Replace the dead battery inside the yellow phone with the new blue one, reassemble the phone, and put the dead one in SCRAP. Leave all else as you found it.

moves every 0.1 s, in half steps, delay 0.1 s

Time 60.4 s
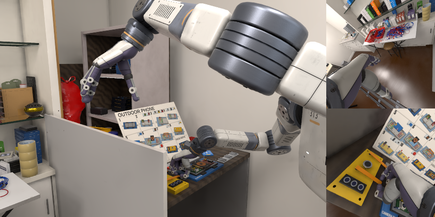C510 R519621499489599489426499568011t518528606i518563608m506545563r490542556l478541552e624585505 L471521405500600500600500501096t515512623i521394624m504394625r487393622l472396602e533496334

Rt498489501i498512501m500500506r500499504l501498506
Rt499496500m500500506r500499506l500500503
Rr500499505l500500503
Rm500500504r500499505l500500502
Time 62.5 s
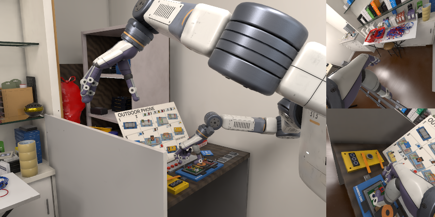C510 R532611510499600492400500503032t516514608i516579609m506544574r490540566l479539559e638569511 L471521405500600500600500501096t515512623i521394624m504394625r487393622l472396602e533496334

R532502528505444501500
R531504530505444501500
R533506529505446501500
R532508528505446501500
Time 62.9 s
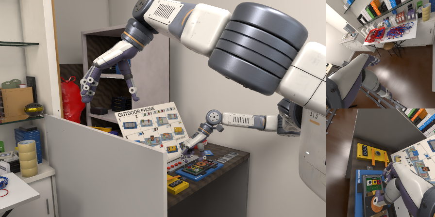C510 R538611516501600496405500467032t516514608i516579609m506544574r490540566l479539559e638567511 L471521405500600500600500501096t515512623i521394624m504394625r487393622l472396602e533496334

R532512528505446501500
R530518529504446502500e485490511
R528524525504452502500e485488511
R522528517503464501500
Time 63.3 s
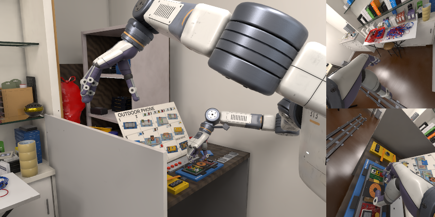C510 R544614521500600499422500437032t516514608i516579609m506544574r490540566l479539559e636566513 L471521405500600500600500501096t515512623i521394624m504394625r487393622l472396602e533496334

R513524511503478501500
R506516506
R501508502
R500504500
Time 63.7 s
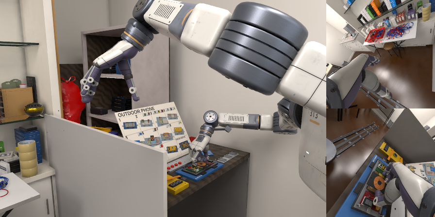C510 R546618523500600500432500427032t516514608i516579609m506544574r490540566l479539559e635566513 L471521405500600500600500501096t515512623i521394624m504394625r487393622l472396602e533496334

R500504500
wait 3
Rt501505498i501495499
hold
hold
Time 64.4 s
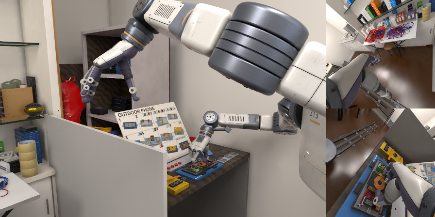C510 R546618523500600500431500427027t516518607i516576608m506544574r490540566l479539559e635566513 L471521405500600500600500501096t515512623i521394624m504394625r487393622l472396602e533496334

Rt500502500i500495500
Rt499500500i501495500
Ri500499500
Rt500504499i500498499m500500499r500500499
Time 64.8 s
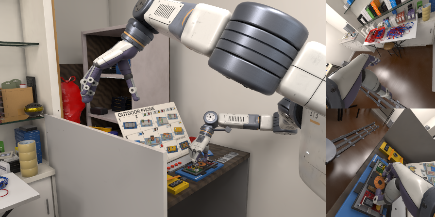C510 R546618523500600500431500427026t516517607i517573608m506544574r490540566l479539559e635566513 L471521405500600500600500501096t515512623i521394624m504394625r487393622l472396602e533496334

Rt501507498i501495498m500500497r500500497l500500498
R500500500t501508498i501494498
R499498498i501493498m500500497r500500497l501500497
R499496498t500507498m500500497r500500497
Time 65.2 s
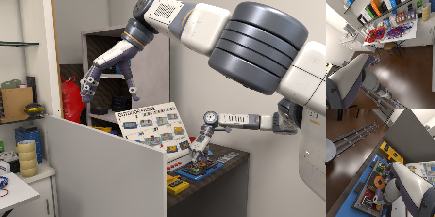C510 R546618523500600500431500427026t517518607i517574608m506544571r491540563l479539557e635566513 L471521405500600500600500501096t515512623i521394624m504394625r487393622l472396602e533496334

R499492498m500500497l501501497
R499490498m500500497r499500497
R499488498
R500486500m500500497r500500497l500500498
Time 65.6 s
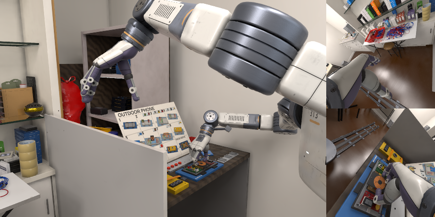C510 R546617523500600500431500427026t516518607i517574608m506544568r490540560l479540554e635566513 L471521405500600500600500501096t515512623i521394624m504394625r487393622l472396602e533496334

R500482500
R499480503
R496476509m500500497r500501498l500501498
R492474526
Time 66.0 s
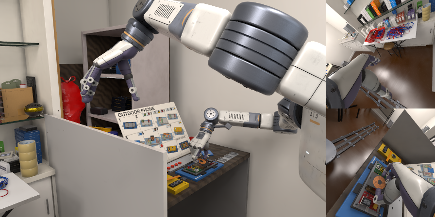C510 R546613524500600500431500427026t517519607i516574608m506544565r491540558l479540552e635565513 L471521405500600500600500501096t515512623i521394624m504394625r487393622l472396602e533496334

R483474551
R479482575m500501499r499501499l500501499
R475496593e439462531
R475514596
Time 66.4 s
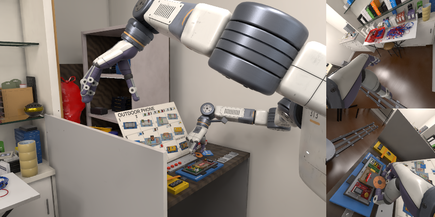C510 R543609536500600500431500427026t517519607i516574608m506545563r490541556l478541551e627561517 L471521405500600500600500501096t515512623i521394624m504394625r487393622l472396602e533496334

R474532591r500502499
R478544578
R485546555
R491540533
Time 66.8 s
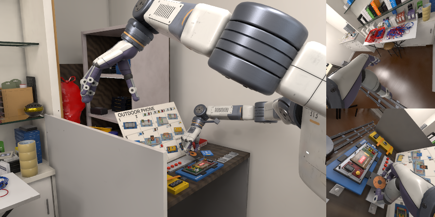C510 R538616551500600500431500427026t517519607i516574608m506545563r490543556l478542550e614555521 L471521405500600500600500501096t515512623i521394624m504394625r487393622l472396602e533496334

R497532515
R500524507
R501516502
R500512500
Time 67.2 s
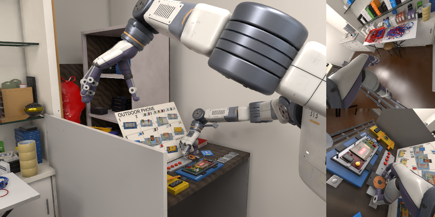C510 R538621553500600500431500427026t517519607i516574608m506545563r490543556l478542550e611556521 L471521405500600500600500501096t515512623i521394624m504394625r487393622l472396602e533496334

hold
hold
hold
Rt500506498i501493498
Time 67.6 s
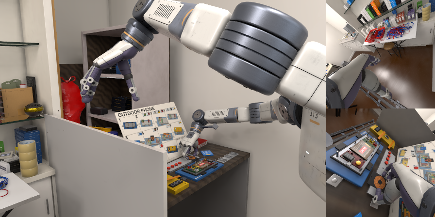C510 R538622553500600500431500427026t517519607i516574608m506545563r490543556l478542550e611557521 L471521405500600500600500501096t515512623i521394624m504394625r487393622l472396602e533496334

Rt500502499i500497499
Rt500499500i500501500
Rt499497501i500503500
Rt499495503i499505501
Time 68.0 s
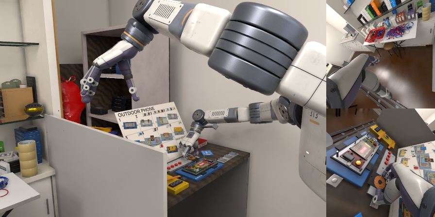C510 R538622553500600500431500427027t517518607i516575608m506545563r490543556l478542550e611557521 L471521405500600500600500501096t515512623i521394624m504394625r487393622l472396602e533496334

Rt499491508i499509508m500499504r500498504l500499503
Rt498493508m500499506
Rt498493507i499506507r500498507l501498506
Rt496494504i499505504m500500506r500500504l500499503
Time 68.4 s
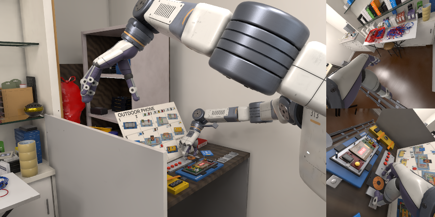C510 R538620553499600501431500427035t515513614i515582615m506544568r490541560l478540554e611556521 L472521404500600500600500501096t515512623i521394624m504394625r487393622l472396602e533496334

Rt496493503m500500506r500500503
Rt497492502i500504502r500500502l500500502
Rt497491501i500505501r500500502
R503516505i500504501r500500502e498496501
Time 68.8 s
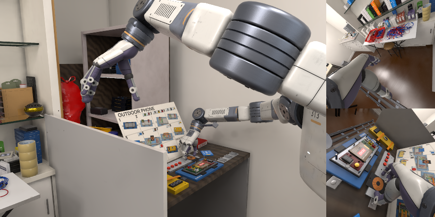C510 R537620552499600501431500427035t515513616i515583617m506544574r490541564l478540557e611556521 L472521404500600500600500501096t515512623i521394624m504394625r487393622l472396602e533496334

R503514505t498490500i500504501r500500502l500500502
R505508504t498490500
R505496497499508498500t499491500r500499501
R505482488499520498500t500496499l501500501
